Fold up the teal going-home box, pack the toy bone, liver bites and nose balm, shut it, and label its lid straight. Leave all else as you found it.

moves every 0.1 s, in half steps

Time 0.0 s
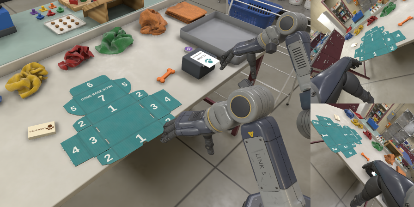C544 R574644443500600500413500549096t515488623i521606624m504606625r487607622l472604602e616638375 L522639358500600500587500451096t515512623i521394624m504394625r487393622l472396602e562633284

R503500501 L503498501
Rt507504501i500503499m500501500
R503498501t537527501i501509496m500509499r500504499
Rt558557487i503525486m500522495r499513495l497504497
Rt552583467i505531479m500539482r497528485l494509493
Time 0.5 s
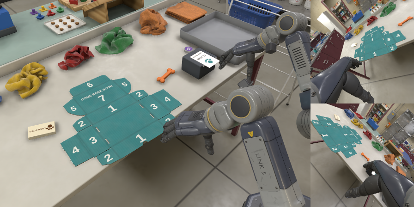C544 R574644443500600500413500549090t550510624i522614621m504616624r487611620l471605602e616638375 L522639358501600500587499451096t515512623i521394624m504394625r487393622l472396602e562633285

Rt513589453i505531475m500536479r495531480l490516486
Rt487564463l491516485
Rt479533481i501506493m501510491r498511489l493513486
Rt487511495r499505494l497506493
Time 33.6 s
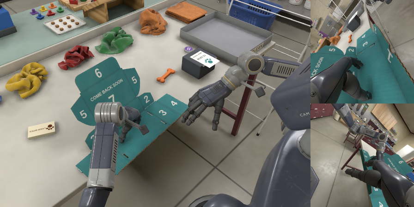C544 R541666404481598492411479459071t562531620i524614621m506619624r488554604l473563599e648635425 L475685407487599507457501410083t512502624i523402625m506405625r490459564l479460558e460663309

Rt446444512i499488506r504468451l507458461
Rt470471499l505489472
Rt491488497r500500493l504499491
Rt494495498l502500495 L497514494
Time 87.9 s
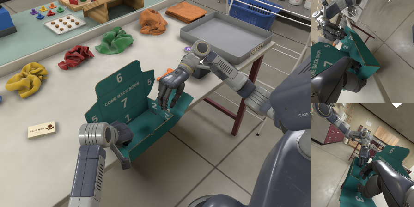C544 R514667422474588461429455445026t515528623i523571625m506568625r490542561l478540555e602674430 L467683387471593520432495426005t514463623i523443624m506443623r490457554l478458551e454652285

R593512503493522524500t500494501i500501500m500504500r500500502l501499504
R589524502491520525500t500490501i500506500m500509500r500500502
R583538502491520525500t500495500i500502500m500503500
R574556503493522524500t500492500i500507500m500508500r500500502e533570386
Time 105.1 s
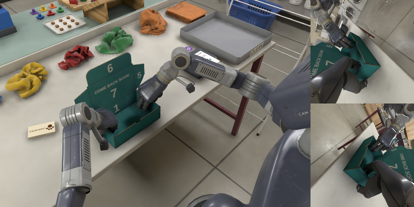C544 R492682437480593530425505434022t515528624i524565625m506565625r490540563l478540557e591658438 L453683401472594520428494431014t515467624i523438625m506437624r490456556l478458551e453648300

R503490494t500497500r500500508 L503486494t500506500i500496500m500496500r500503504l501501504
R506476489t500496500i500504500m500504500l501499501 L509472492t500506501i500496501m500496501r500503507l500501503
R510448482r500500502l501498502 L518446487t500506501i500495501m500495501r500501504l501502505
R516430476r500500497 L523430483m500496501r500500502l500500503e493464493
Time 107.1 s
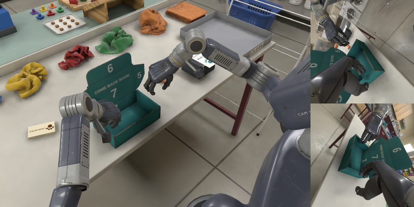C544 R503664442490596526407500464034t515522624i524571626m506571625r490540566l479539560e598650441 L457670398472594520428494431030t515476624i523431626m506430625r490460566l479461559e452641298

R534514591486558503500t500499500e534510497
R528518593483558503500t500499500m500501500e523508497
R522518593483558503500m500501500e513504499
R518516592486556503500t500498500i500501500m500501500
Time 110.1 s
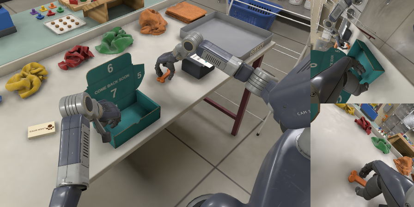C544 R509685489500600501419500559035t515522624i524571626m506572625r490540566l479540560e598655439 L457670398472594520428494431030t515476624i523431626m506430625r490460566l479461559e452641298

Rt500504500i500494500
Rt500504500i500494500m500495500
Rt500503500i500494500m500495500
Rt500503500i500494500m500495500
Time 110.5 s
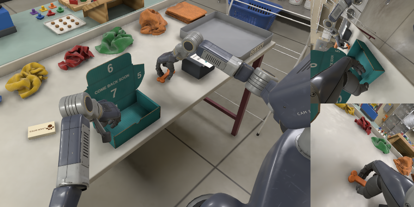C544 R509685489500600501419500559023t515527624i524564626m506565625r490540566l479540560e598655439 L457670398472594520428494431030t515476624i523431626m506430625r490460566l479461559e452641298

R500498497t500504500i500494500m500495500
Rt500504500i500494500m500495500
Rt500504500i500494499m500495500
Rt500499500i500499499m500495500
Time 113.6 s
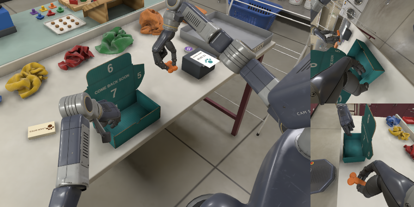C544 R512651460539588472409532473014t515530624i524558626m506559625r490543556l478542550e568624435 L457670398472594520428494431030t515476624i523431626m506430625r490460566l479461559e452641298

R492462424492468503500e503482500
R486466415494468506500e514486503
R474478405497470511500e514494506
R455494398500470517500e501508501
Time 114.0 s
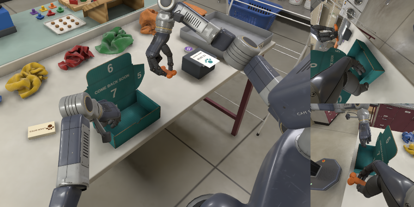C544 R507645441540590479417525450014t515530624i524558626m506559625r490543556l478542550e571621436 L457670398472594520428494431030t515476624i523431626m506430625r490460566l479461559e452641298

R441520409504472521500
R430546426507478527500
R428570447508482531500
R432584469511484534500
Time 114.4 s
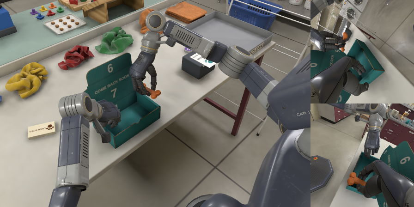C544 R491657427523597491423512437014t515530624i524558626m506559625r490543556l478542550e568629436 L457670398472594520428494431030t515476624i523431626m506430625r490460566l479461559e452641298

R444596483513486538500
R458606491514488540500
R476594498510492530500
R493572501504498513500
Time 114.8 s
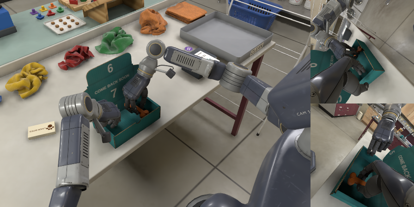C544 R482678426500600499427500431014t515530624i524558626m506559625r490543556l478542550e571646436 L457670398472594520428494431030t515476624i523431626m506430625r490460566l479461559e452641298

R501548501
R503528500e507512499
R501512499
R501504499501500501500t503513497
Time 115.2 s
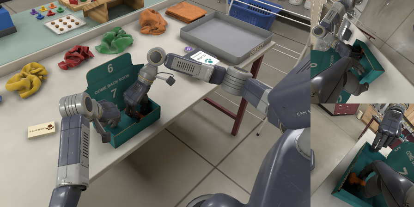C544 R482684426500600500427500432014t515530624i524557626m506559625r490543556l478542550e573650435 L457670398472594520428494431030t515476624i523431626m506430625r490460566l479461559e452641298

hold
hold
Rt502512497i499493497 L496474473500490494500t500501500i500498500m500499500
R503496500t501505499i500497499m500498499 L487450448501480490500t500503500i500496500m500497500
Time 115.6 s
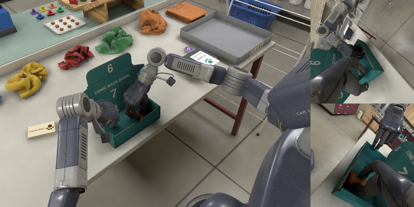C544 R482684426500600500427500432014t515530624i524558626m506559625r490543556l478542550e573650435 L456666394474595519432496427031t515476624i523430626m506430625r490460566l479461559e452641296

R501476499t500499500i500501500m500501500 L475450435500478489500m500497500
R501454499t500498500i499502500m500502500 L462460431499478487500t500504500i500497500m500497500e502490445
R501428499t500497500i499503500m500503500 L454466431499476487500m500498500e504492442
R507412499500502500500t500501500i499500500m500500499 L451470430499476487500t500503500i500497500m500497500e506492449
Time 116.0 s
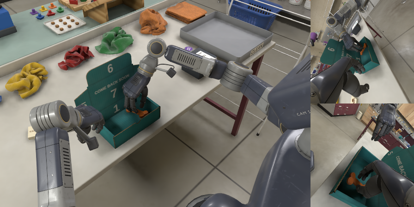C544 R482672426499600500427500432019t515527625i523560626m507562625r490543556l478542550e572645436 L447658379480597515446502416039t515480624i523426626m506426625r490460566l479461559e452639283

R537426500499512501500t500498500i500506500m500504500r500499502l500499501 L449474432499478487500e509496449
R569452505497524503500t500497499i500507499m500505500r500498504l500499503 L449476432499478487500t500503500i500497500m500497500e509494458
R585464509497530506500t500491500i500513500m500511501l501498506 L449476432497478486500e510498462
R585466509499530504500t500498500i500504500m500504500r500499506l501499504 L449476432499478484500t501503500i500497500m500497500e510496465
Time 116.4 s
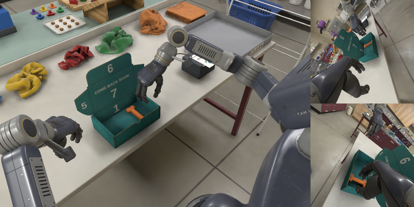C544 R496661427496600500416497446032t515523624i523570626m507569625r490541559l478540554e585643440 L435652363488599511462506408045t514483624i523423626m506423625r490460566l479461559e454638272

R582466506497528503500t500493500i500508500m500508500 L448480430499476484500e509492469
R581464505497528503500t500499500i501503500m500503500r500500504l501498503 L445482430499476484500t500503500i500497500m500497500e509488472
R582464503497530503500t500494500i501508499m500508500r500499503 L445482430499478484500
R583466505497530503500t500498500i500503500m500503500r500500502 L452486435497480486500t500502500
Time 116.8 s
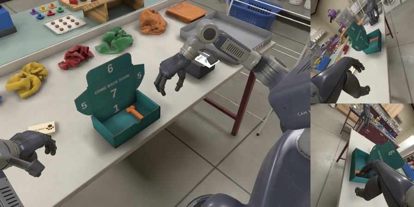C544 R514653428493600499406493467042t515519624i524575625m507575625r490540565l479538558e605644442 L423649347499600509480509403051t515486624i523420626m506420625r490460566l479461559e457636265

R583466507497528503500t500494500i500506500m500506500r500500502l500500501e581498490 L472492460497488492500
R576466506497526503500l500501501e575494488 L492496489
R547480502497516503500
R516494501l500501501 L503500500500500500500
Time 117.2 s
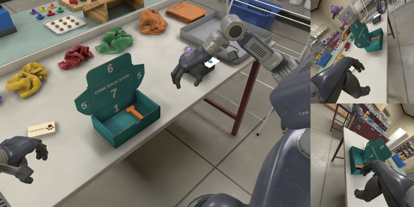C544 R527648429490600498402490482051t515514624i524580626m507580625r490540566l479539559e620644439 L421648344501600509483509402051t515486624i523420626m506420625r490460566l479461559e457635264

hold
hold
L501498499 B501499500
B507495499
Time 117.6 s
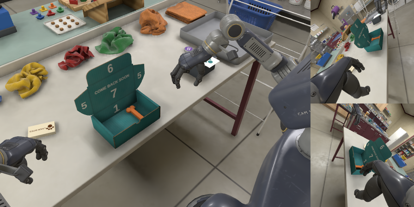C544 R527648430491600498402491482051t515514624i524580626m507580625r490540566l479539560e619644439 L421648344502600509483509402051t515486624i523420626m506420625r490460566l479461559e457636264

B517486498
B529477496
B538469495
B543466495
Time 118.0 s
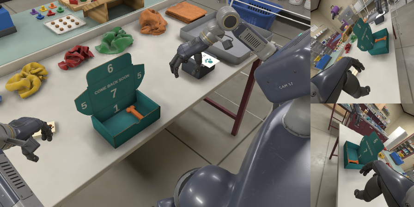C544 R526648448491600498402491483051t515514624i524580626m507580625r490540566l479539560e619644454 L419648364502600509482509402051t515486624i523420626m506420625r490460566l479461559e455635280

B542466495
B537470495
B529477496
B518486498
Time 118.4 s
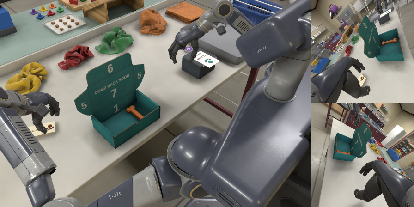C544 R526648469491600498402491485051t515514624i524580626m507580625r490540566l479539560e619644474 L418648387502600508481508402051t515486624i523420626m506420625r490460566l479461559e452635303

B507495499
hold
R500496492
hold
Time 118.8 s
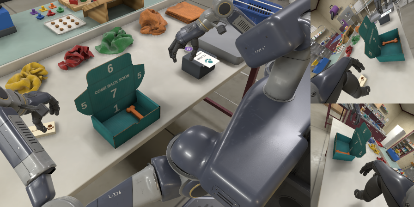C544 R526647468491600499402491485051t515514624i524580626m507580625r490540566l479539560e619644476 L418648386502600509481509402051t515486624i523420626m506420625r490460566l479461559e452635305

hold
hold
hold
hold
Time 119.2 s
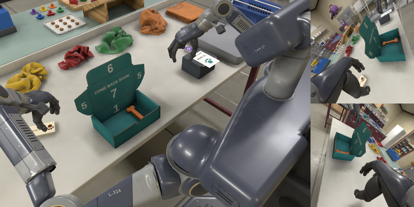C544 R526648469491600498402491485051t515514624i524580626m507580625r490540566l479539560e618644476 L417648387502600509480509402051t515486624i523420626m506420625r490460566l479461559e451635306

hold
hold
L486514517497490500500t500503500i500497500m500497500
L472532535497478500500t500504500i500496500m500496500
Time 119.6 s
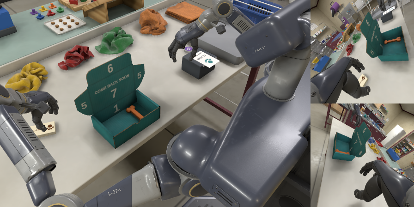C544 R526648469491600499402491485051t515514624i524580626m507580625r490540566l479539560e618644476 L415651389502600508486508401054t515488624i523419626m506419625r490460566l479461559e451636307

L466538542497474500500t500505500i500495500m500495500
L466538542494474500500
L466536542494474500500t500504500i500496500m500496500e492498528
L466536542496474502500t500504500m500497500e494498527
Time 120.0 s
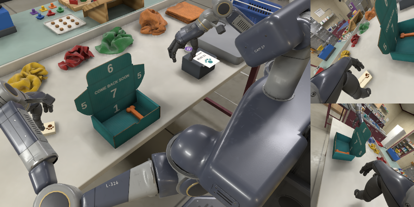C544 R526648469491600499402491485051t515514624i524580626m507580625r490540566l479539560e618644476 L407660399501600504506504400064t515492624i523414626m506414625r490460566l479461559e449637313

L464536540496474502500t500505500i500495500m500495500e492502534
L466538542496474502500e492502537
L466538542496474502500t500505500i500495500m500495500
L468534539497476500500
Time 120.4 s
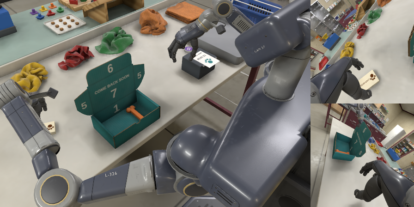C544 R526648469491600499402491485051t515514624i524580626m507580625r490540566l479539560e618644476 L399668408501600500526500403074t515498624i523408626m506409626r490460566l479461559e447637321

L481520523499486501500
hold
hold
hold
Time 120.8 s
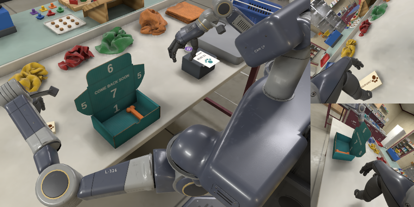C544 R526648469491600499402491485051t515514624i524580626m507580625r490540566l479539560e618644476 L397670410500600500530500405077t515499624i523407626m507407625r490460566l479461559e447637324

L503532500t500499500i500501500m500501500
L503564500t500495501i500500499m500502500
L503562500t500498500i500501500e506528494
L501544499t500496500i500499500
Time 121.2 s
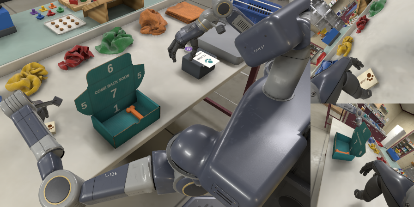C544 R526648469491600499402491485051t515514624i524580626m507580625r490540566l479539560e618644476 L397681410500600500530500405073t515496625i523408626m506409625r490460566l479461559e448642323

L503528497t500492500i500503501m500504500r500499498l500500498
L503516497t500501500i500502500m500500499r500499500l501500500
L501508499m500499500r500500501
Lm500498500l500500501
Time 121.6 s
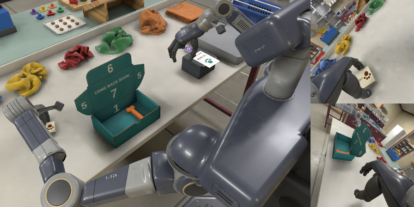C544 R526648469491600499402491485051t515514624i524580626m507580625r490540566l479539560e619644476 L397685410500600500530500405071t515495625i523410626m506409625r490460566l479461559e448645323

hold
Lt500497500i500503500m500504500
Lm500505500
Lt500496500i500504500m500505500
Lt500496500i500504500m500505500
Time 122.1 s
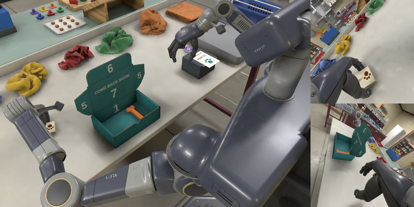C544 R526648469491600499402491485051t515514624i524580626m507580625r490540566l479539560e619644476 L397685410500600500530500405064t515493625i523413626m506414625r490460566l478461559e448645323

Lm500505500
Lt500497500i500504500m500505500
Lt500497500i500504500m500505500
Lt500496500i500504500m500505500
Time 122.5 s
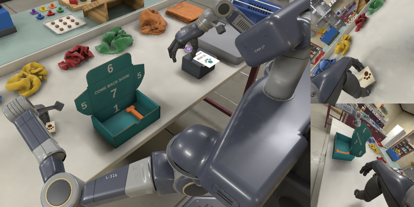C544 R526648469491600499402491485051t515514624i524580626m507580625r490540566l479539560e619644476 L397685410500600500530500405055t515489625i523418626m506420625r490460566l478461559e448645323

Li500504500m500505500
Lt500501500i500505500m500501500
Li500505500
Li500505500m500499500
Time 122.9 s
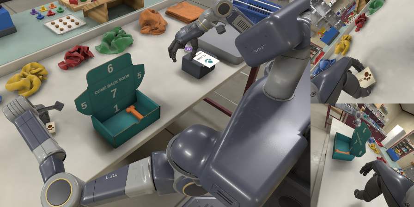C544 R526648469491600499402491485051t515514624i524580626m507580625r490540566l479539560e619644476 L397685410500600500530500405053t515491625i523423626m506422625r490460566l478461559e448645323

Lt500494499i500501499m500503499r500500499
Lt501488499i500502499m500505499r500500497l501499498
L503496500t501484498i500504499m500507498
L503490500t501487499i500506500r500500497l501499497
L501480499t501486499i499508500m500508499r500500497
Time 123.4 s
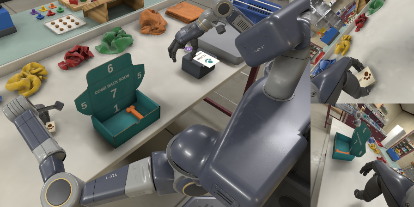C544 R526648469491600499402491485051t515514624i524580626m507580625r490540566l479539560e619644476 L397684410500600500530500405050t515487624i524422625m507422625r490460563l479460557e448644323

L501466499i499508499l500500498
L501458499r500500497l500500498
L503470500
Lr500500497l500499498
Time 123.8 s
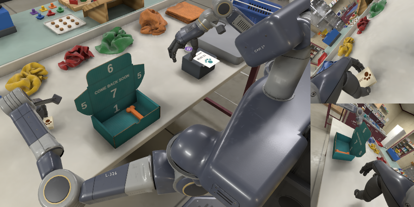C544 R526648469491600499402491485051t515514624i524580626m507580625r490540566l479539560e619644476 L397678410500600500530500405050t515488624i524423625m507423625r491460560l479460555e447641323

hold
Li500506499r500499497l500499498
R502500507500502500500t500498500i500502500m500502500 L501496496501502501500
R507506551501508499500 L505480491514518511500
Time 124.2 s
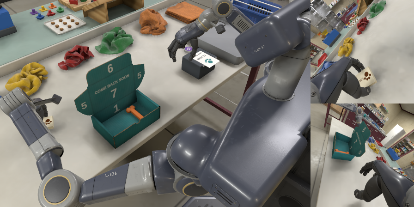C544 R526648471491600499401491486053t515513624i524581626m507581625r490540566l479539560e619644476 L397677410498600502527502404050t515488624i524423625m507423626r491459557l479459552e448641323

R512514597500516497500t500497500i500503500m500503500 L510462487529536522500r499499499l500499498
R517520616498518496500e507498498 L514452480533542526500
R518524617501518496500t500497500i500503500m500503500 L518450476533544526500
R522526615501520496500 L522448468532548525500r500498499e514528474
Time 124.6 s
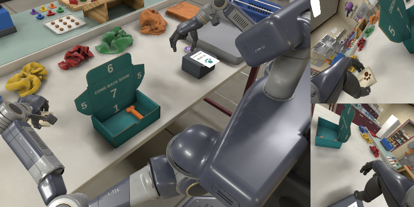C544 R529653497494600499400494500059t515510624i524584626m507584625r490540566l479539560e619644476 L400666407484594530492529405050t515488624i524423625m507423626r490458556l478458551e451650314

R524530614501520496500t500497500i500503500m500503500 L526444464529550522500
R527534614501520496500 L536434457523552522500
R528536613501520496500t500497500i500503500m500503500 L548428452517552519500
R531536612503520497500e480488506 L564420450507548515500e497474486
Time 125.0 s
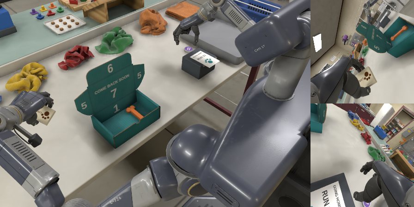C544 R535661523498600499401498515064t515507624i524587626m507587625r490540566l479539560e616644477 L408651398486585551452539421050t515488624i524423625m507423626r490457556l478458551e453652310

R532538611503520497500t500496500i500503500m500503500e475484509 L578420453497544511500e494456483
R535540608501520496500e462484511 L592428461487538507500e494454486
R532538600500518497500t500498500e454482511 L604442475479528502500e496456490
R520524560501510499500 L615464499472520498500e494460497
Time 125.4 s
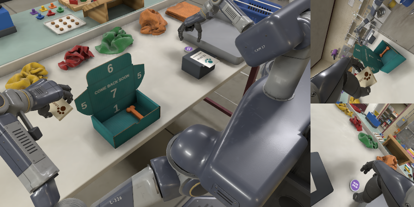C544 R542670546500600499404500529070t515504624i524589626m507589625r490540566l479539560e609640479 L429637391493589544432528433050t515488624i524423625m507423626r490457556l478458551e452643306

R506506520 L619488517467514497500e492466509
L614514537465510497500e488472524
L604538550465508497500e484478543
L589560560467504497500e484490548
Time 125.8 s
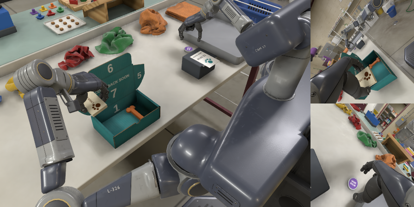C544 R542670547500600500404500529070t515504624i524589626m507589625r490540566l479539560e608639479 L454642399498598520427512432050t515488624i524423625m507423626r490457556l478458551e450637311

L576576562473502496500e486500555
L562588557477502498500e489512555
L549598550482502496500e493524551
L533608537489500497500e499540535
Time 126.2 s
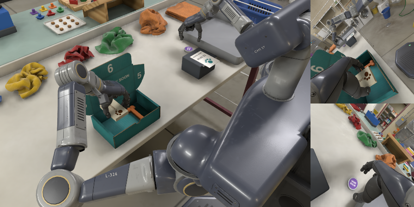C544 R542670547500600500404500529070t515504624i524589626m507589625r490540566l479539560e608639479 L467664411500600502426502432050t515488624i524423625m507423626r490457556l478458551e447639322

L519610524494500500500e506552517
L509592511497500500500e507544507
L503566500
L500540497
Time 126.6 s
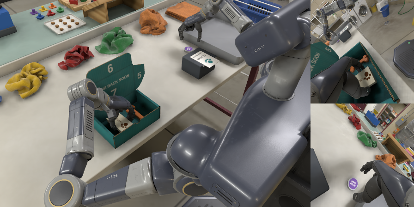C544 R542670547500600500404500529070t515504624i524589626m507589625r490540566l479539560e608639479 L468682413500600499426500432050t515488624i524423625m507423626r490457556l478458551e449648324

L500522497
L500510497
R500498497
hold
hold
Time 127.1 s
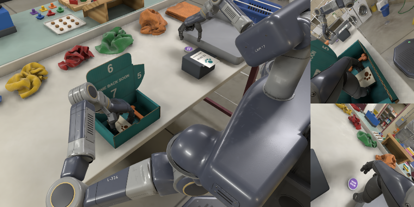C544 R542670547500600500404500529070t515504624i524589626m507589625r490540566l479539560e608639479 L468684413500600500427500432050t515488624i524423625m507423625r490457556l478458551e449650323

hold
hold
L500498500
hold
hold
L500500497
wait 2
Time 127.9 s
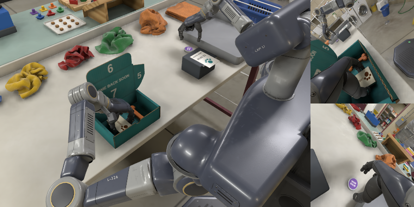C544 R542670547500600500404500529070t515504624i524589626m507589625r490540566l479539560e608639479 L468684413500600500427500432050t515488624i524423625m507423625r490457556l478458551e449650323

Lt501493500i499503500m500504499
Lt501500500i500501500m500501500
Lt500501500i500498500m500498500
Lt500502500i500497500m500497500
Lt500503500i500496500m500496500
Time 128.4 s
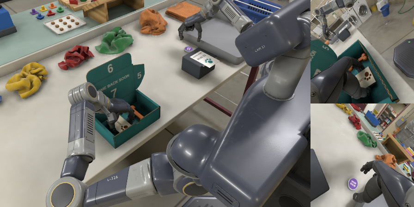C544 R542670547500600500404500529070t515504624i524589626m507589625r490540566l479539560e608639479 L468684413500600500427500432054t516490625i524421625m507421626r490457556l478458551e449651323

Lt499506500i500493500m500492500r500501502l500501501
Lt499503500r500504503l501503503
Lt500501500r500501505l500501504
Lt500498500r500501504l501502505
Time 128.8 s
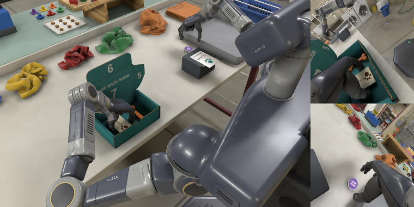C544 R542670547500600500404500529070t515504624i524589626m507589625r490540566l479539560e608639479 L468684413500600500427500432065t515494625i524415625m507414626r490460559l478460553e449650323

Lr500498505l500501506
L500488497t500499500r500501505
L500466497r500501504l500500503
L501440499
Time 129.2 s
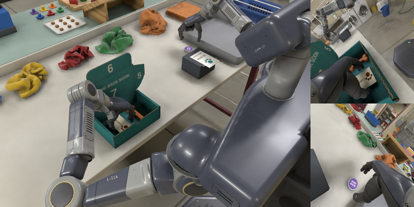C544 R542670547500600500404500529070t515504624i524589626m507589625r490540566l479539560e608639479 L468681413500600500427500432064t515493625i524414625m507414626r490460565l478461559e449649323

L501416499r500500501e489454512
L485416475501490499500t500498500i500501500m499502500e494454483
L457436434504474498500t500493500i499504500m499504499r500500499l501500499e508476430
L437452404504464498500t500499500i500501500m500501500r500500501l501500500e523496398
